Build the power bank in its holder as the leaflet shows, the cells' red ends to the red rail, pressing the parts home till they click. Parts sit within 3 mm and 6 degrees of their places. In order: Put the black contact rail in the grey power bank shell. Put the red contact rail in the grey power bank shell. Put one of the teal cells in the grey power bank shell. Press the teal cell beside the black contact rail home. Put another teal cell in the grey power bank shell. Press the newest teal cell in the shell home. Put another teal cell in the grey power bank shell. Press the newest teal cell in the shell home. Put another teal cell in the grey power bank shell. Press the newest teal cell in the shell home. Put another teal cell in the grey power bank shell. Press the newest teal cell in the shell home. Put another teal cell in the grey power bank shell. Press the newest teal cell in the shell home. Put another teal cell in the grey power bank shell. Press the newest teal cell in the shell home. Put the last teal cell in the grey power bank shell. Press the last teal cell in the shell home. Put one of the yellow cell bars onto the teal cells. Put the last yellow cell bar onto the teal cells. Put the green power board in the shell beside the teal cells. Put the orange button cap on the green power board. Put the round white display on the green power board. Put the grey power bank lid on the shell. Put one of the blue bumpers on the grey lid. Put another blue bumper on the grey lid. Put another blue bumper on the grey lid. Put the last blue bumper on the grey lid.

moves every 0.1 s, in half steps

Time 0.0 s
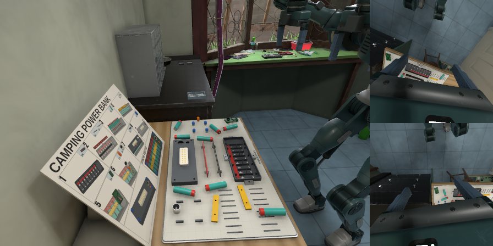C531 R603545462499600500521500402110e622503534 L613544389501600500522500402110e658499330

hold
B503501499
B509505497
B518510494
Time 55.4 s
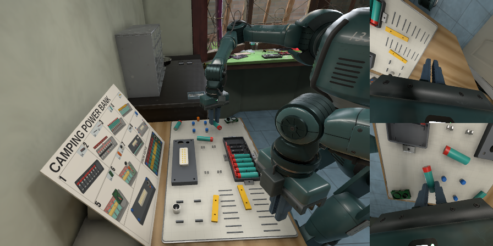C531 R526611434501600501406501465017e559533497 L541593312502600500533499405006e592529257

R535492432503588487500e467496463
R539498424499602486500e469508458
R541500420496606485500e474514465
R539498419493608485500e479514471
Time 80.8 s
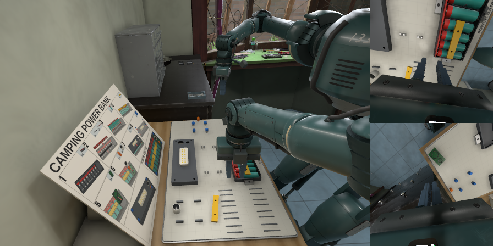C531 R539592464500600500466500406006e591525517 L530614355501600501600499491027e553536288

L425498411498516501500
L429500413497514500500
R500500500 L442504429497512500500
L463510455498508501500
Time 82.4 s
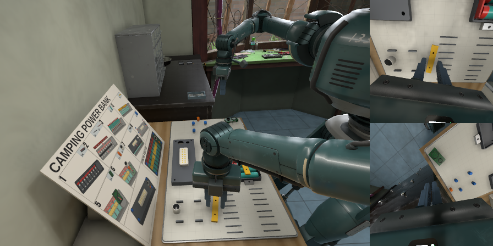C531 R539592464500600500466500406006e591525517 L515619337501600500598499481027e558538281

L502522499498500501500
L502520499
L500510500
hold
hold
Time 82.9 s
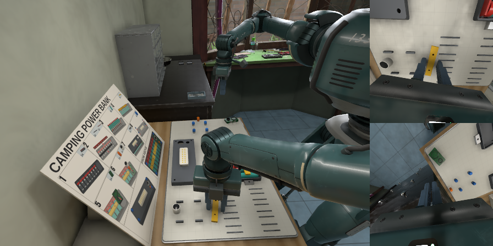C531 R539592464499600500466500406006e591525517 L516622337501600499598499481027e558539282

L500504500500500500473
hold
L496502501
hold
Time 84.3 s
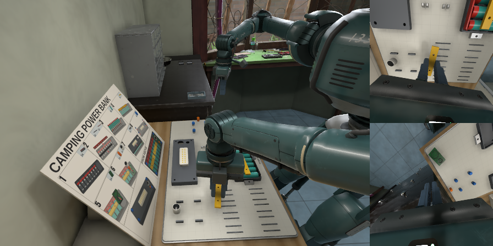C531 R539592464500600500466500406006e591525517 L519614344500600500599500483015e556536283

L551496600502490499500
L553500606500490500500
L556502609500490500500
L556500612502488499500
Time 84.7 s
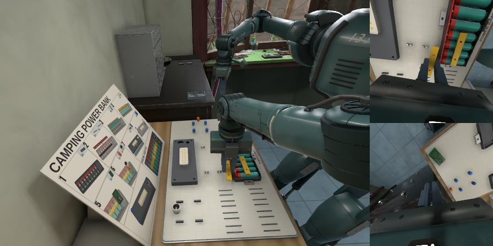C531 R539592464500600500466500406006e591525517 L530614366500600500600499491015e548536297

L556500609502488499500
L552500605501490502500
L544500588501492502500
L536500569502492499500
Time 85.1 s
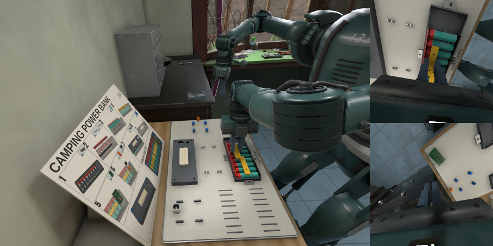C531 R539592464500600500466500406006e591525517 L541613388500600500600500498015e542539316

L520504540
L508506516
hold
L500502500
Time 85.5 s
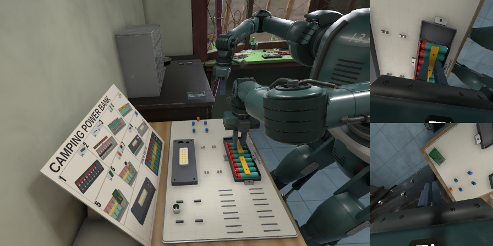C531 R539592464500600500466500406006e591525517 L544614394501600500600499501015e541540321

hold
hold
L499508498
L499514498498500501500
L499516498
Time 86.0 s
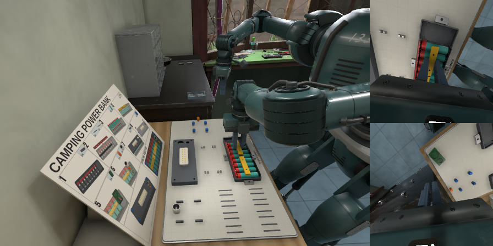C531 R539592464500600500466500406006e591525517 L543616394500600500600500500015e541541321

L500512500
hold
hold
R504512492500488500520 L500504500500500500510
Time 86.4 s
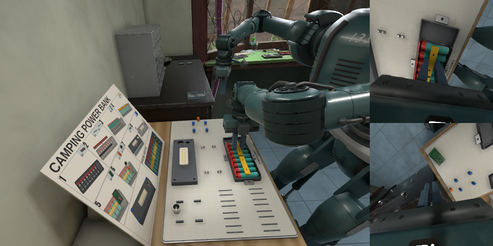C531 R539592464499600500467500406006e591525517 L543617394500600499600500500015e541541321

R506526479500474500500 L500502500501500502508
R514548460500452500500 L500488500
R519568448500434500500 L499468496502500499500
R521578449500436500500 L500440474
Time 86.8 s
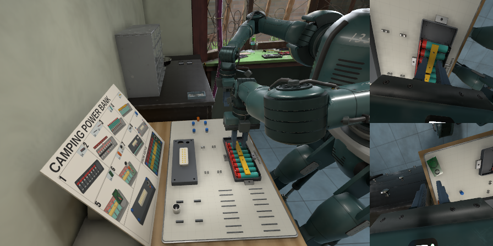C531 R542604456500600501505501400026e584526515 L543613393500600500600500500023e541540320

R515574459500448500500 L498420444e509444436
R509556477500470500500e470524486 L498412409
R504534492500488500500e489526496 L498422383
R502516499e500516503 L496446369
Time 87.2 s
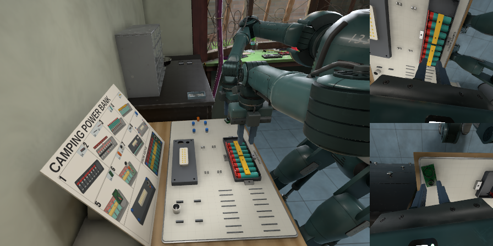C531 R544614451500600501525501403026e577530511 L543595372500600501600500501023e546529301

L495470364
L498492365
L497498363
L497502363
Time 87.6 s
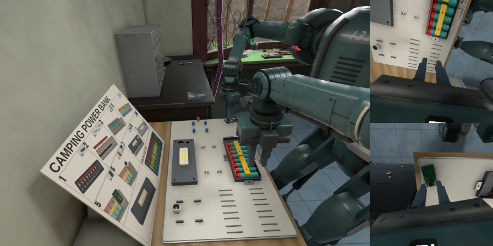C531 R544615451500600501524501403026e577531512 L542593343500600501600500501023e564527275

L498502365
L497500370
L497500379497502500500
L496500410
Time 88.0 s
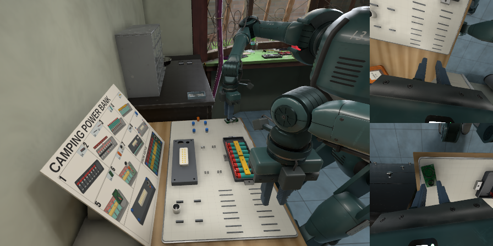C531 R544615451500600501524501403026e577531512 L542593316501600501600499500023e587530259

L497502443
L498500473
L500500490
hold
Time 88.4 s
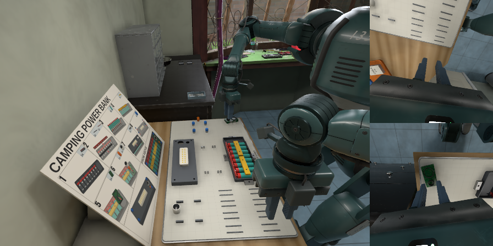C531 R544615451500600501524501403026e577531512 L542593311501600501600499499023e593531257

hold
R500512500498502501500
R500522500
R500518500
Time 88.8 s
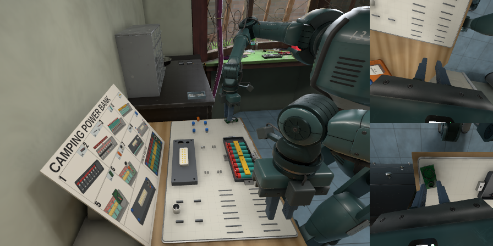C531 R544618451499600500523501403026e577532511 L542593311501600500600499500023e593531257

R500510500
hold
hold
R500500500500500500474
hold
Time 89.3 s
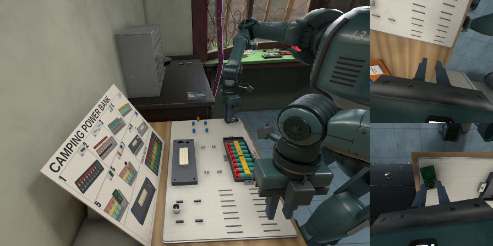C531 R544618451499600500523501403026e576532511 L542593311501600500600499500023e593531257

hold
hold
hold
hold
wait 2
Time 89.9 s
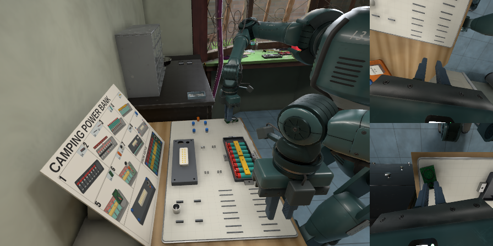C531 R544618451499600501523501403015e576532511 L542593311501600500600499500023e593531257

R500482500
R500464497500502500500
R499458493500516500500
R501466486500534500500
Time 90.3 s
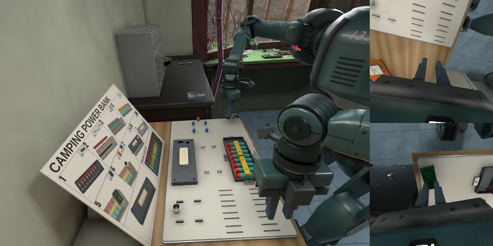C531 R544611450499600500515501401015e578530512 L542593311501600500600499500023e593531257

R501478473502562499500
R502492465500586497500e465496477
R501500458499598498500e464496478
R501500458500604500500
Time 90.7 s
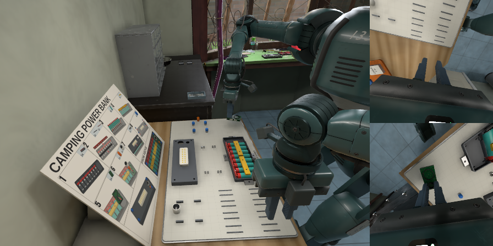C531 R544610442500600501453500412015e572529508 L542593311501600500600499500023e593531257

R503500456499606498500
R503500456499604498500
R503500456499606498500e467506473
R503500456500606500500e466502471
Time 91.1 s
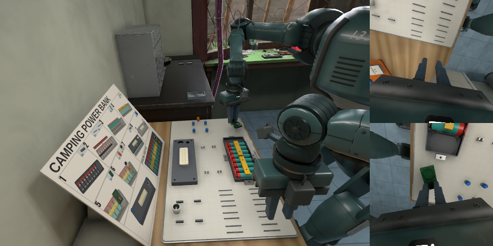C531 R545610433500600500404500471015e565531503 L542593311501600500600499500023e593531257

R500500456500604500500
R501500458500604500500
R501500458500606500500
R503500456500606500500e469510466
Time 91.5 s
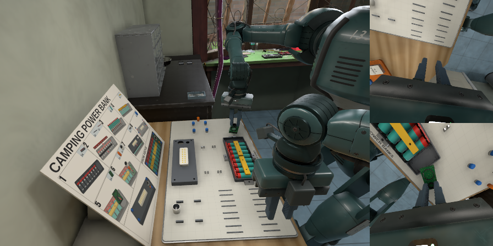C531 R545610424499600500411499546015e558534496 L542593311501600500600499500023e593531257

R503500456500604500500e471510464
R501500458500604500500e472512463
R501500458500604500500e473512460
R501502460502596499500
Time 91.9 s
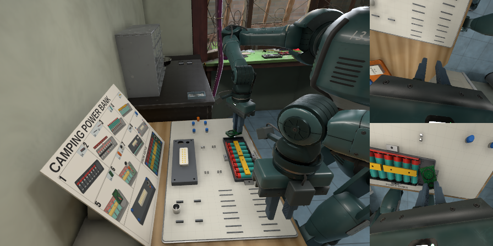C531 R546610414499600500468499595015e552536488 L542593311501600500600499500023e593531257

R502504470502574499500
R500510482500550500500
R501518492500526500500
R500524497
